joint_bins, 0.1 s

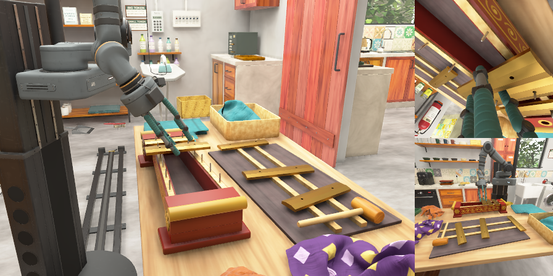R joints -28 97 44 128 65 41 -84, 453 -132 132, 50 23 -83, -78 -30 -55, 53. Torso joints 845. Base. Camera 655 -974 440, -13 94 -32, 99 14 0

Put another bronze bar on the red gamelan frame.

127 129 130 127 129 128 126 79 128 128 128 128
